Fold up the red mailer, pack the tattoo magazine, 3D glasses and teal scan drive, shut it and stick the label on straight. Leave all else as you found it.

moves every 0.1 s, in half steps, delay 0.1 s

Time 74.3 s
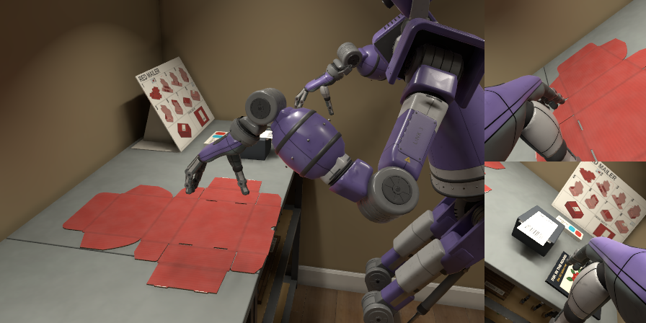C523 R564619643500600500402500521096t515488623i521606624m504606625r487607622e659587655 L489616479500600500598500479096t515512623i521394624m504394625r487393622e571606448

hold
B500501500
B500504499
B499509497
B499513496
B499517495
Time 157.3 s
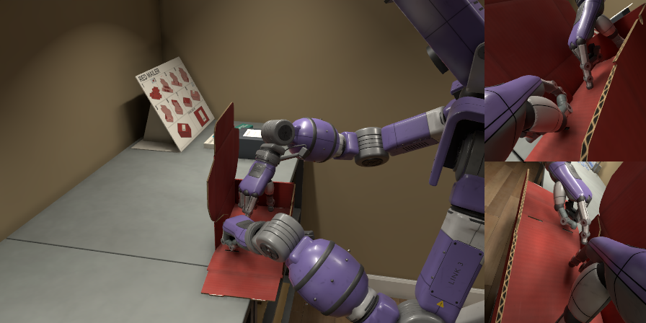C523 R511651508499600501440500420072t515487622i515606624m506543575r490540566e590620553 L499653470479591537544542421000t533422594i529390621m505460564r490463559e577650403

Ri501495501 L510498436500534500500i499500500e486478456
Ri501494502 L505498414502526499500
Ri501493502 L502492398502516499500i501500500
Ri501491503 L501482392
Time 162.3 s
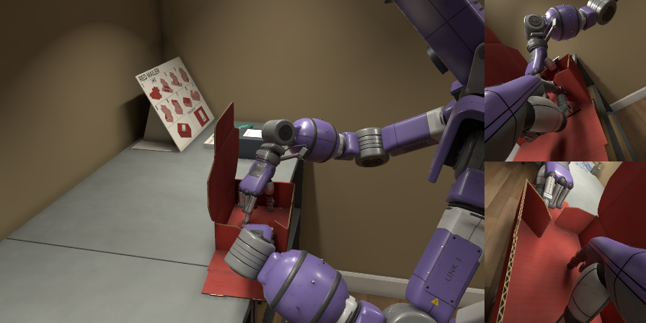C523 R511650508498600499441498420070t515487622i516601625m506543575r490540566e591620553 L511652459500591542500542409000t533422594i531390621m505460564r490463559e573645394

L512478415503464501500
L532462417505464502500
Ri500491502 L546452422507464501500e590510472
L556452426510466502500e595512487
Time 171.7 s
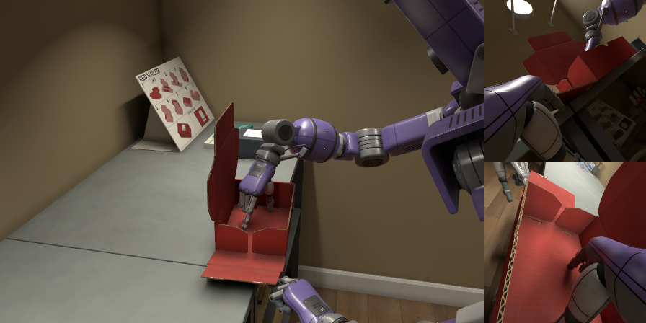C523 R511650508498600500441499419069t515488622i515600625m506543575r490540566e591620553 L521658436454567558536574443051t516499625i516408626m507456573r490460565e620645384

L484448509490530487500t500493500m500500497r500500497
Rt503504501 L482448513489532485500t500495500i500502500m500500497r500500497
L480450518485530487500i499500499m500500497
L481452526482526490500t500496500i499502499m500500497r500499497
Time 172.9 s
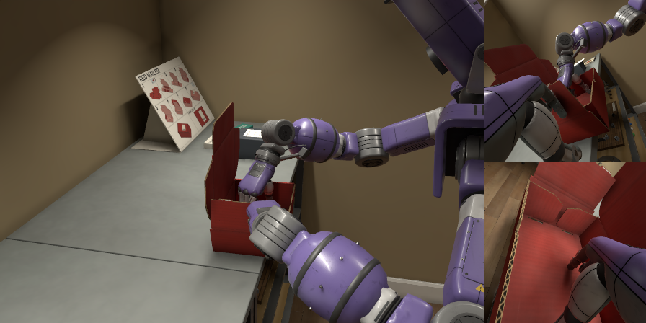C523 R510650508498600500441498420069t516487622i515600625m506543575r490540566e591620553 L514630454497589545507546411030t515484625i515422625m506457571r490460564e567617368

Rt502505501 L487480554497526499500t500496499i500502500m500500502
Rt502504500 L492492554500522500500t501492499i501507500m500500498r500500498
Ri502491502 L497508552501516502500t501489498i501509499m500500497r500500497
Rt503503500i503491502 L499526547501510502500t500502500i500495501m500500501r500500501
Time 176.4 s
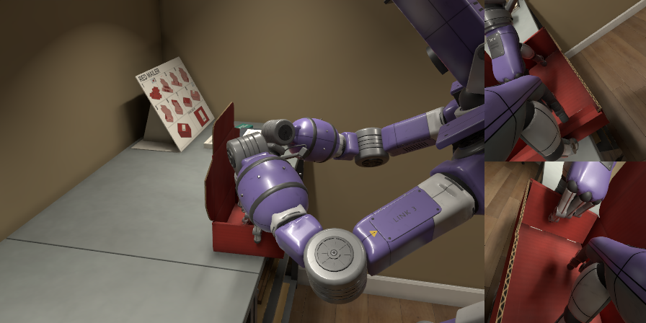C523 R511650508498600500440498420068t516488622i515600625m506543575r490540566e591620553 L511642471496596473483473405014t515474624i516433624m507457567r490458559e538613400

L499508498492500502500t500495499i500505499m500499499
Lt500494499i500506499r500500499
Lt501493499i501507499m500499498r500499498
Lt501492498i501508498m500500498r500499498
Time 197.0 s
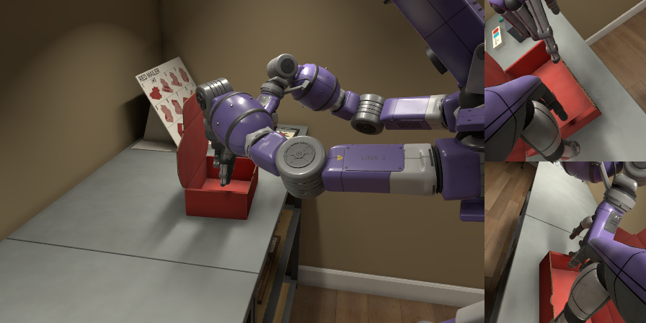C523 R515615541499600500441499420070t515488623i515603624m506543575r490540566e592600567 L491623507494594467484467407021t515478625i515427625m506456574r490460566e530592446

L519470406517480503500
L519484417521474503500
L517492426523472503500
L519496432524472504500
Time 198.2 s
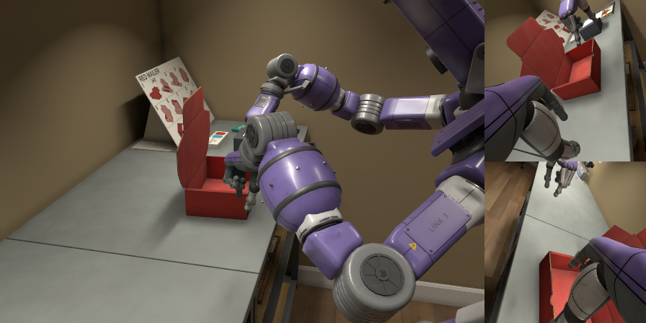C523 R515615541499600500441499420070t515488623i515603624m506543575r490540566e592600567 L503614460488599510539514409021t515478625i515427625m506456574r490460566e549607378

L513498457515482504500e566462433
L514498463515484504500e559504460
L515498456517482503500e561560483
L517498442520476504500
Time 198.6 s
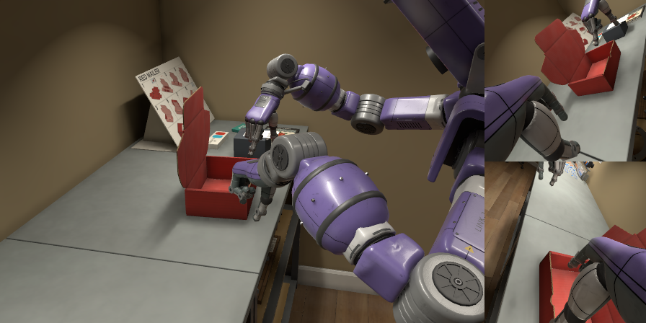C523 R515615541499600500441499420070t515488623i515603624m506543575r490540566e592600567 L506613449481595523552530420021t515478625i515427625m506456574r490460566e568606362

L512500450515480504500
L504502476
hold
hold
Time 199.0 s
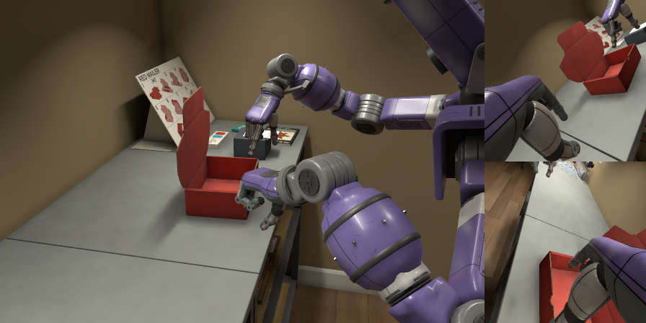C523 R515615541499600500441499420070t515488623i515603624m506543575r490540566e592600567 L508613441476592529560538429021t515478625i515427625m506456574r490460566e576616363

hold
hold
B501499499
B508495495
B521488488
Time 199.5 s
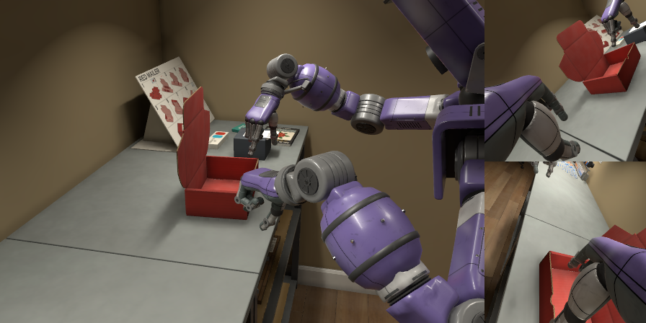C523 R515615541499600500440499420070t515488623i515603624m506543575r490540566e592600569 L508613442476593529559538429021t515478625i515427625m506456574r490460566e574616364

B534481481
B545475476
B549472473
L500500500 B548472473
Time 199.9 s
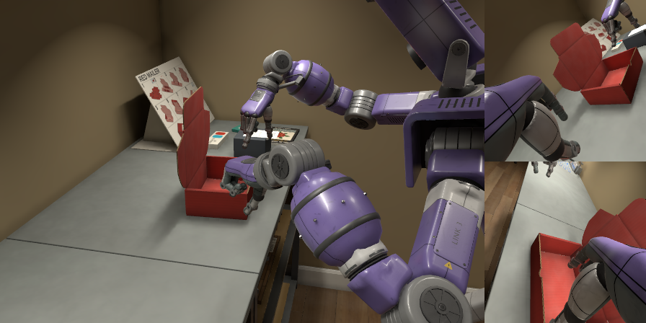C523 R511615560499600500436499423070t515488623i515603624m506543575r490540566e589600582 L499613461477593530556538426021t515478625i515427625m506456574r490460566e562616379

B544474475
B536479480
B523487487
hold
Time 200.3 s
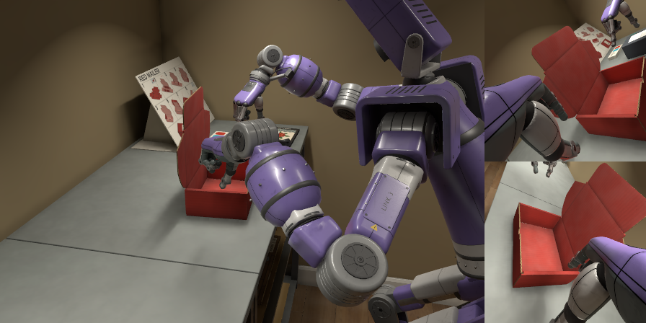C523 R505616590499600499431499428070t515488623i515603624m506543575r490540566e585600607 L486613492480593531550537422021t515478625i515427625m506456574r490460566e542616406

hold
hold
hold
hold
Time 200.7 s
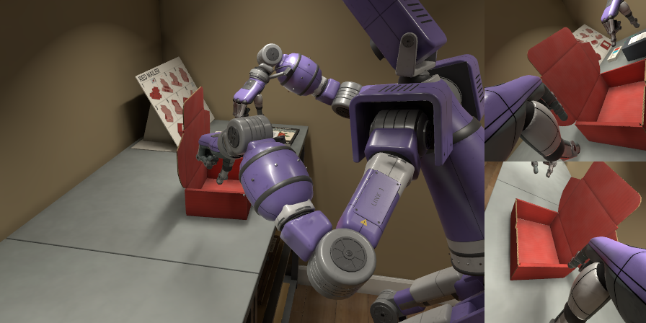C523 R506615590499600500430499428070t515488623i515603624m506543575r490540566e586600607 L486613493480593532550538422021t515478625i515427625m506456574r490460566e542616406

hold
hold
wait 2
Rt500499500i500503499
Rt500494498i501510496m499503509r500500504
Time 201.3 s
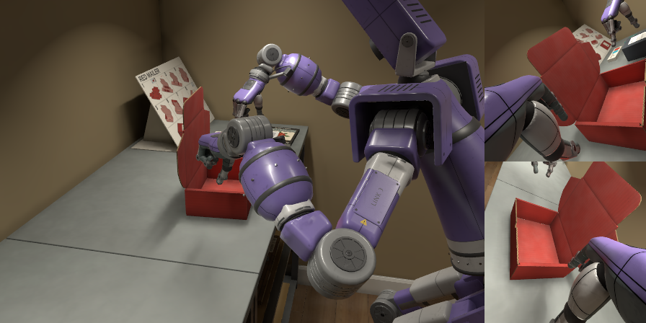C523 R505615591499600500430499428070t515488623i515603624m506543575r490540566e586600607 L486613493480593532550537422021t515478625i515427625m506456574r490460566e542616406

Rt499487493i503516492m498524532r498507526
Rt501481488i505519488m498561538r497542547
Rt503483487i505517487m499574522r499580534
Rt500489490i503511490m500561499r500579508
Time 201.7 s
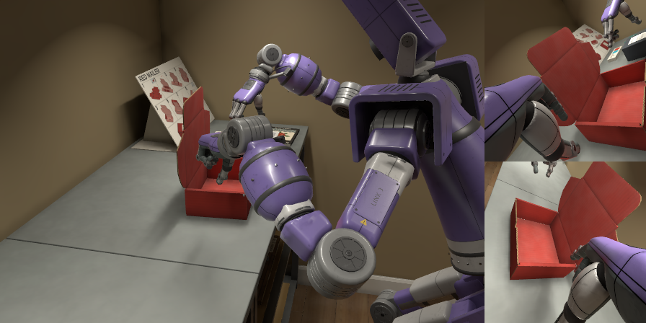C523 R505615591499600500430499428096t516468612i520624613m504600616r490583615e586600607 L486613493480593532550537422021t515478625i515427625m506456574r490460566e542616406

Rt500495495i501506494r498547490
Rt497498498r499517492
Rt499500499r499505497
R506506519500506500500t500500499
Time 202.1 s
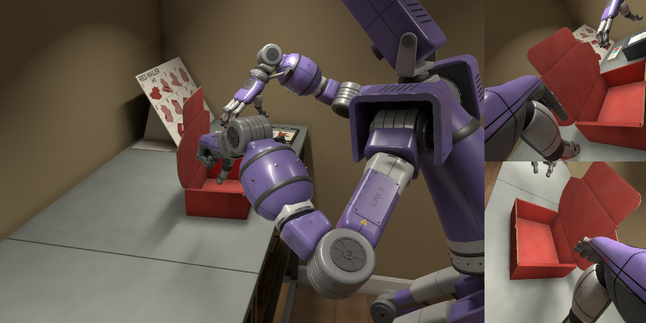C523 R505615591499600500430499428096t514464607i521630607m504630608r488630605e586600607 L486613493480593532550537422021t515478625i515427625m506456574r490460566e542616406

R520516554500520500500
R531526587500532500500
R537530600500538500500
R535528596500536500500
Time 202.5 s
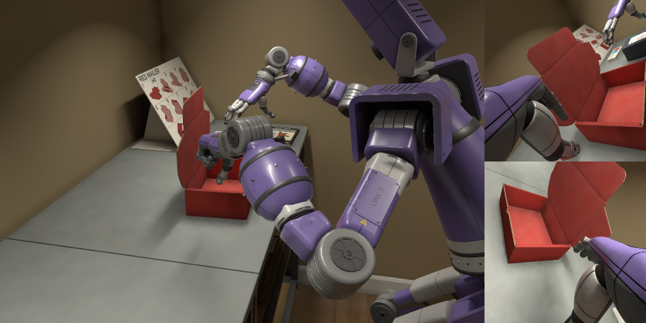C523 R510619604499600500419499441096t515464606i521630607m504630608r488631605e592602610 L486613493480593532549537422021t515478625i515427625m506456574r490460566e542616406

R535528596500536500500
R533530597499536498500
R533528597500536500500
R535528596502536499500
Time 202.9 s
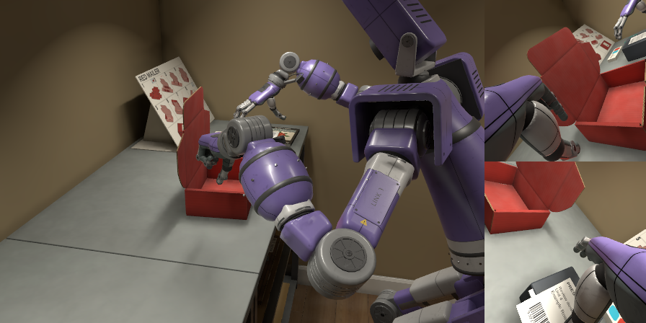C523 R518626627499600500405499468096t515464606i521630607m504630608r488631605e605605616 L486613493480593532550537422021t515478625i515427625m506456574r490460566e542616406

R534528594502536499500
R533528597500536500500
R533528597500536500500
R535530596502536499500e521494508
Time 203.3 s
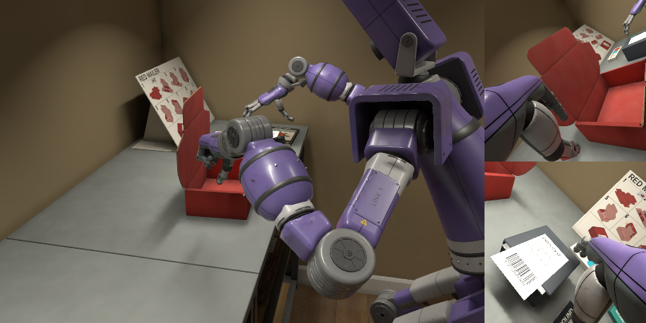C523 R526632648499600499400499495096t515464606i521630607m504630608r488631605e611605618 L486613493480593532550537422021t515478625i515427625m506456574r490460566e542616406

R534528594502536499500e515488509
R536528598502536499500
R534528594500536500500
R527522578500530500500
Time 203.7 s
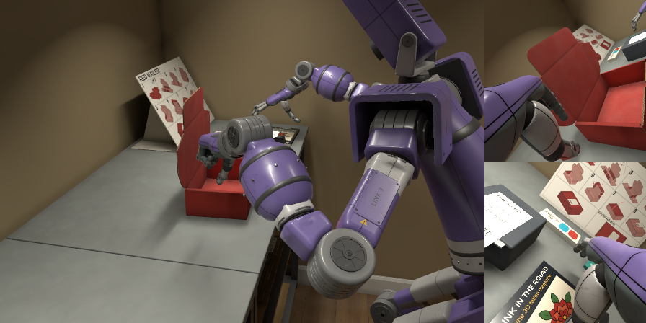C523 R533638669500600499402500521096t515464606i521630607m504630608r488631605e612603619 L486613493480593532550537422021t515478625i515427625m506456574r490460566e542616406

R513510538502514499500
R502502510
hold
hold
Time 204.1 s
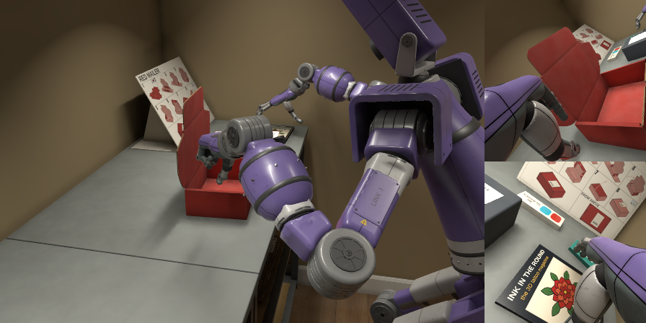C523 R535640674500600500404500528096t515464606i521630607m504630608r488631605e611602619 L486613493480593532550537422021t515478625i515427625m506456574r490460566e542616406

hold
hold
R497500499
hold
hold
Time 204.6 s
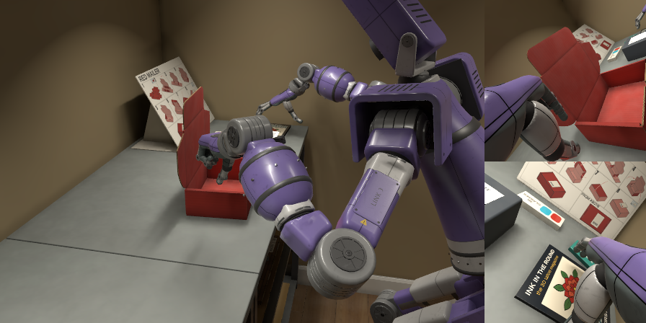C523 R535640674500600500404500527096t515464606i521630607m504630608r488631605e611602619 L486613493480593532550537422021t515478625i515427625m506456574r490460566e542616406

hold
R462510489
R429524480
R430540477
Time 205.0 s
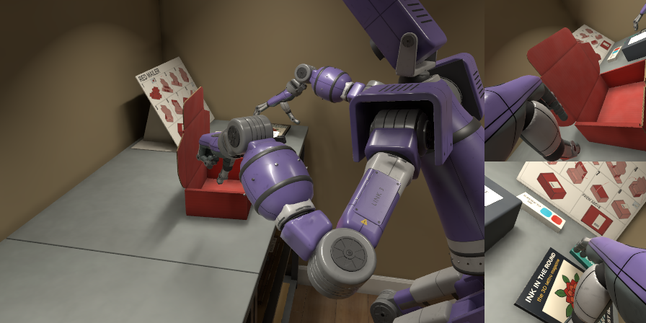C523 R528642672500600500404500527096t515464606i521630607m504630608r488631605e604601617 L486613493480593532550537422021t515478625i515427625m506456574r490460566e542616406

R458550486t500500501i500498501r500499501
R482548495t500501502i500499501m500499501
R494542501t500501501
R498524501
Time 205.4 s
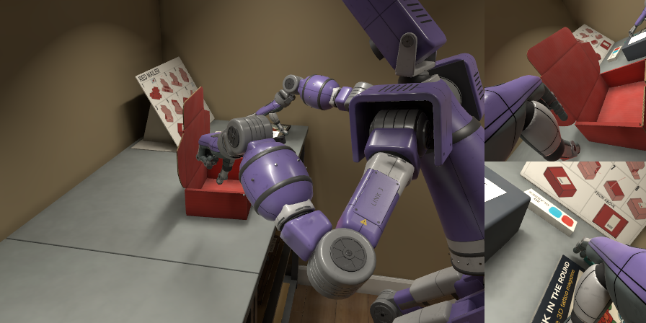C523 R522652670501600500404501527096t515464607i521629608m504629609r488630606e597602613 L486613493480593532550537422021t515478625i515427625m506456574r490460566e542616406

hold
hold
Rt500502502i500497502m500498502r500497502
Rm500500501
Rm500498501
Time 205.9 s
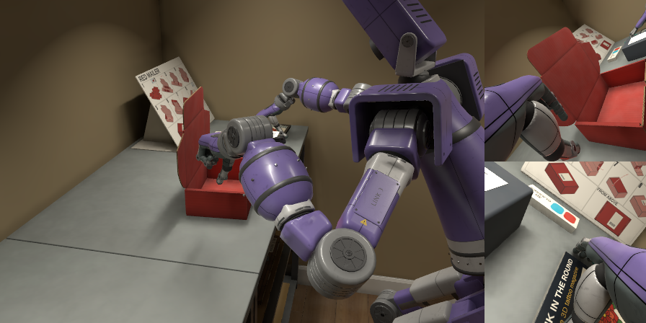C523 R522653670500600500404500527096t515466609i521626610m504628610r488627607e597603613 L486613493480593532550537422021t515478625i515427625m506456574r490460566e542616406

Rt500502501i500498501m500499500
Rt500505503i500496502m500498501r500498502
R500498500t500502502i501500500m500500501
Rt500501501i500500501
R500498500t500502501i500499500m500499500r500496503
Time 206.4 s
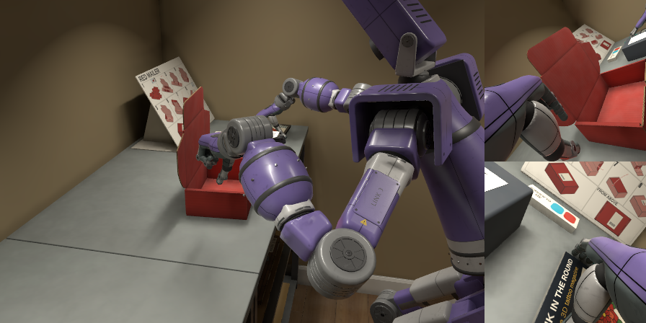C523 R522653670500600500404500527096t515469611i521625611m504627611r488625609e597603613 L486613493480593532550537422021t515478625i515427625m506456574r490460566e542616406

Rt500504502i500497502m500498501r499500500
Rt500504503i500497502m500498501r500501499
Rt500502502i500499501r500497502
hold
Rt500501501i500499500r500496503
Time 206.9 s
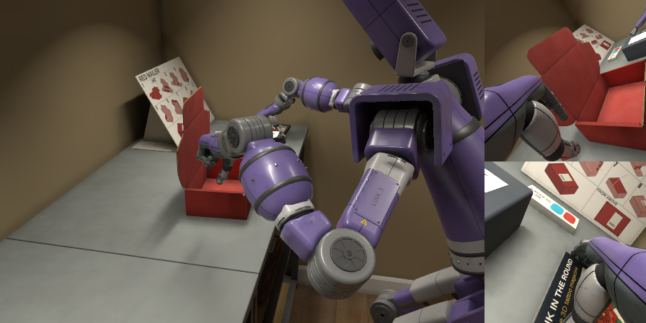C523 R522652670500600500404500527096t515472613i521622613m504625612r488623611e597603613 L486613493480593532550537422021t515478625i515427625m506456574r490460566e542616406

Rt500502501m500499501
R500500500
Ri500500501
R504500498
R521500484
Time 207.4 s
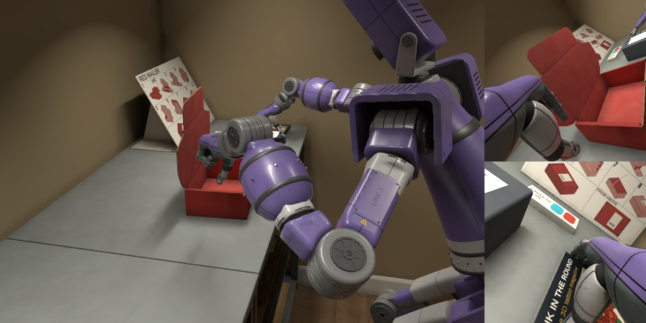C523 R522652670500600500404500527096t515472613i521622613m504624613r487621613e598603613 L486613493480593532550537422021t515478625i515427625m506456574r490460566e542616406

R540500468501498502500
R557502456500496500500t500501501m500499500
R564502449498496501500
R568502442498496501500e611520511
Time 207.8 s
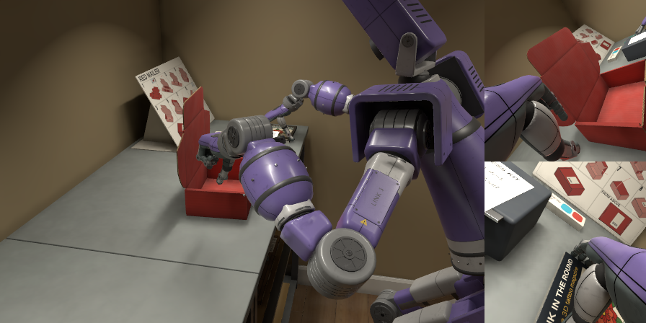C523 R533652661500600501403500526096t515473614i521622614m504623613r487621613e618613617 L486613493480593532550537422021t515478625i515427625m506456574r490460566e542616406

R570502442498494501500i500498501m500500501
R563502449t501502501
R550500460497496499500
R531500472m500499500
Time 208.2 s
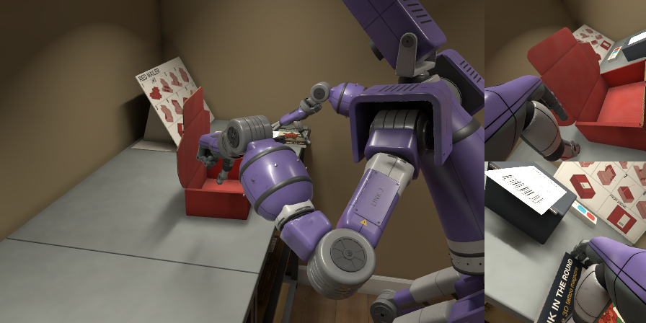C523 R546652651500600501403499522096t515473614i521621614m504623614r487621613e637613617 L486613493480593532550538422021t515478625i515427625m506456574r490460566e542616406

R516502486
hold
hold
R500500500501500502500t500501501
R502496499501500506500i500499500r500499500
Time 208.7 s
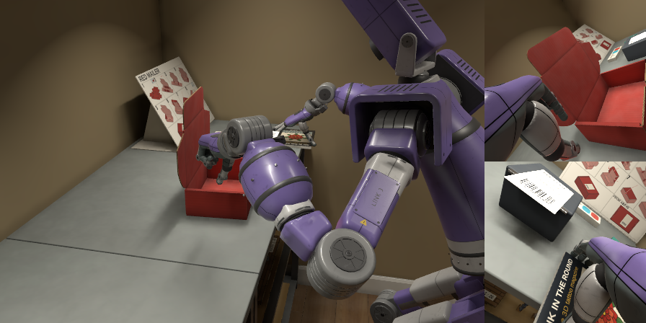C523 R547652649500600500402500522096t515473614i521621614m504623614r487621613e640613617 L486613493480593532550537422021t515478625i515427625m506456574r490460566e542616406

R508484498504500518500t500500499i500501500r500501500
R513476500505498531500t500497498i500502499m500502499r500502499
R524474518504498533500i500501500m500501501r500503498
R531480539499498531500t500499500i500498502m500499502r500499500
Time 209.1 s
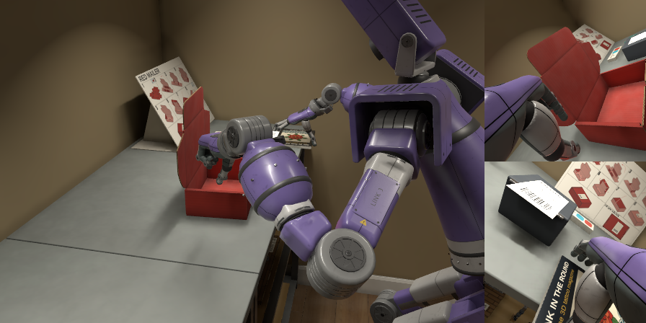C523 R549649649484599503403484521096t515472613i521623613m504623613r487622612e650611616 L486613493480593532550537422021t515478625i515427625m506456574r490460566e542616406

R531486548495496528500t500504502i500499501m500500499
R530488546496496526500t500507504i500497501m500500499r500496503
R527490540498498525500t500502502i500496503m500495504
R525492530497498521500i500495504m500496504r500496503
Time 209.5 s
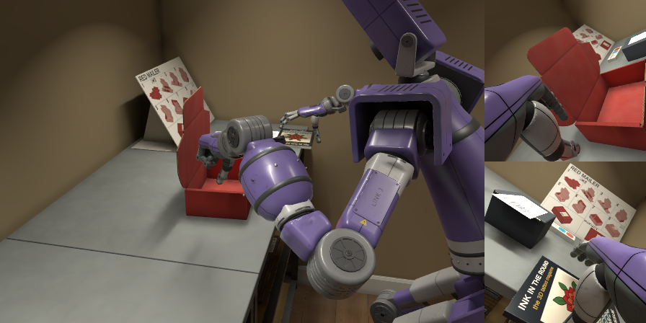C523 R555645659464593501408465519096t515476616i521620615m504623614r487620613e656611614 L486613493480593532550537422021t515478625i515427625m506456574r490460566e542616406

R521496521497498517500t500500501i500496503m500496503r500496502
R518496516497496517500t500502501i500494504m500495504r500495503
R515498509498496514500t500504501i500496502
R516498506498496514500t500504501i500495503m500495503r500496503
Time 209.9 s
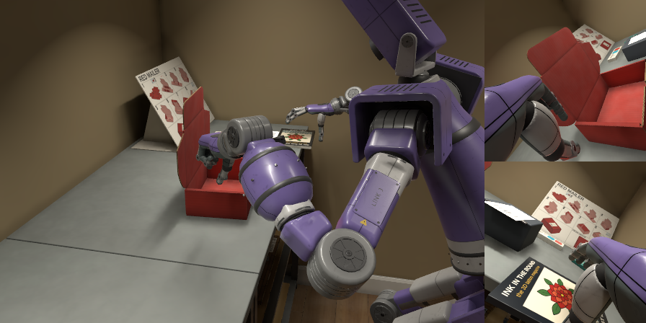C523 R558644663453588498413454518096t515476617i521615619m504618619r488615616e656615612 L486613493480593532550537422021t515478625i515427625m506456574r490460566e542616406

R515498504498498514500t500504502m500495503r500497502
R514500502498498514500i500495503m500494503r500496503
R514500502497496512500t500502502m500495503r500496502
R513500500497496512500t500505503i500495502m500495502r500495502e501510493
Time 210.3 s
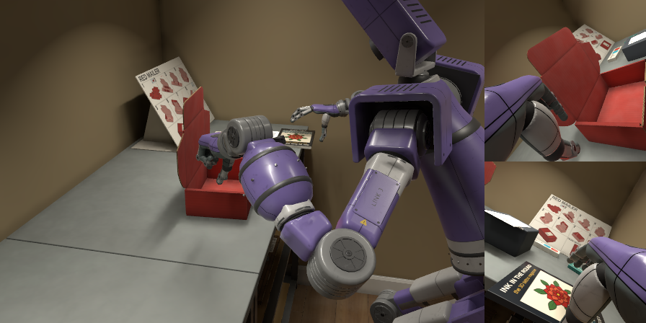C523 R561643664444583496418445517096t515481619i521610622m504611623r488611619e657619609 L486613493480593532550537422021t515478625i515427625m506456574r490460566e542616406

R513500499499496512500m500496501e501510493
R513500499499498512500t500505503i500496502m500495501r500496501
R510502498497496512500t500504502r500496500
R511502499497496512500t500505502i500497501m500495500r500495500
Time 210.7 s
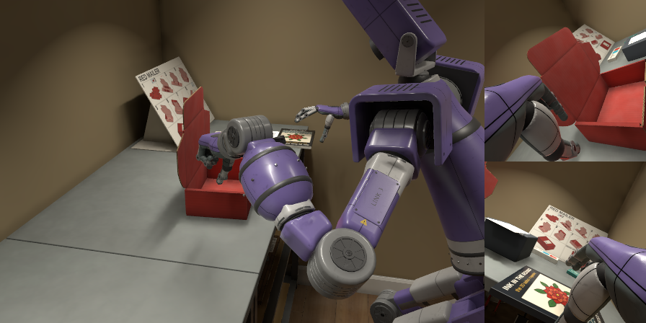C523 R564643663436576493424437516096t515486622i521604625m504604625r488605622e657623607 L486613493480593532550537422021t515478625i515427625m506456574r490460566e542616406

R511502499499496512500t500505502i500497500
R510502498499496512500t500505501m500496500r500496500
R508502498497496512500t500505501
R509504500497496512500t500505500m500495500r500495500
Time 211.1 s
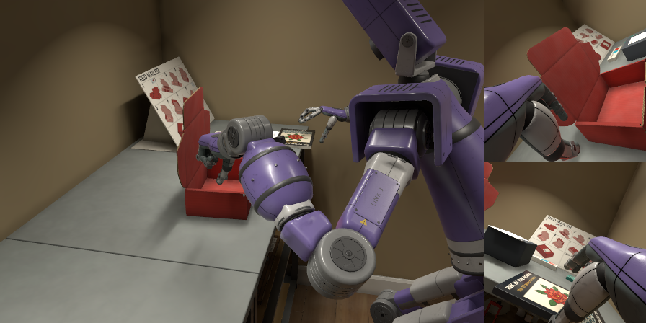C523 R566643663429570489429431515091t515492624i520596627m504599625r488599621e655627605 L486613493480593532550537422021t515478625i515427625m506456574r490460566e542616406

R509506500499496512500
R506508499498496510500i501501498m500495500r500495500
R506510499496494511500t500503500i501508498
R504510500497494512500t500505500m500496500r500496500
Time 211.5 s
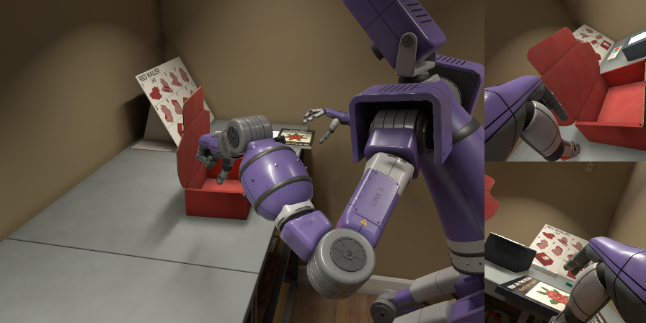C523 R568644663424563486435425514083t515497624i521596627m504594625r488594621e651629604 L486613493480593532550537422021t515478625i515427625m506456574r490460566e542616406

R503512501499496512500t500505500
R503516501499496512500t500504500m499495500r500496500
R503516501499494512500t500505500
R502514499499494512500t500503500i500498500m500499500r500501500
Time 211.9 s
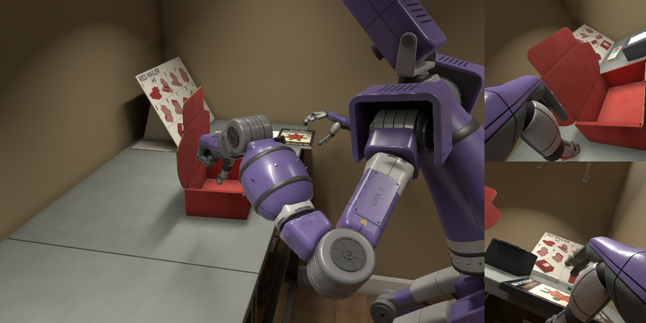C523 R568646663420557483441420513079t515502624i521603625m504590625r488590621e648631604 L486613493480593532550537422021t515478625i515427625m506456574r490460566e542616406

R500508500499496507500t500508500i499495501m500499499r500502500
Rt500501500i500497500m500499500r500499500
R500500500i500493500
Ri500489500
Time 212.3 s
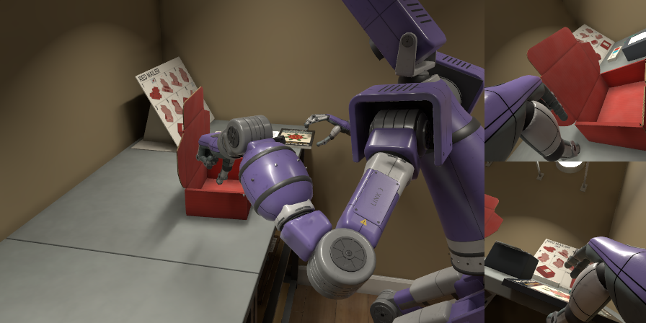C523 R568648663417552480445417512070t515508625i521599626m504587625r488589621e643631605 L486613493480593532550537422021t515478625i515427625m506456574r490460566e542616406

Rt500501500i500498500
Rt500507500i500501501m500498500
R498500501t500502500i500497500r500497500
R492502502i500492499
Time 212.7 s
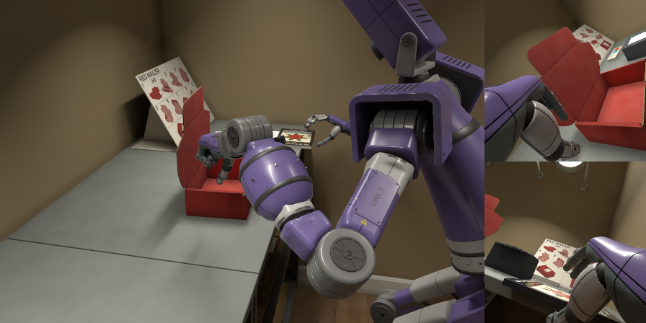C523 R568648663417552480445417512065t515510625i521594626m504586625r488588621e643631605 L486613493480593532550537422021t515478625i515427625m506456574r490460566e542616406

R488504503t500501500i500493499m500497500r500495500
R486504504t500503500i500503500m500499500
R485504505t500512499i500499500m500496499r500497500
R484504503t500503500i500496500m500496500r500497500
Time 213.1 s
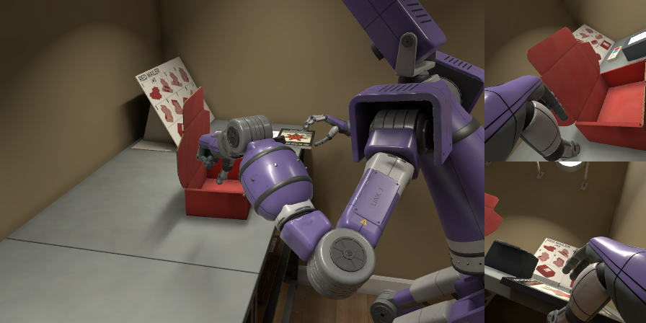C523 R566648663417552480445417512060t515511625i521587626m504584625r488583621e641630606 L486613493480593532550537422021t515478625i515427625m506456574r490460566e542616406

R482502504t500502500i500489500m500495500r500495500
R480502505t500501500i500499500m500500501r500497500
R480504505t500511499i500497500m500498500r500498500
R482504504t500503500i500496500m500495500r500496500
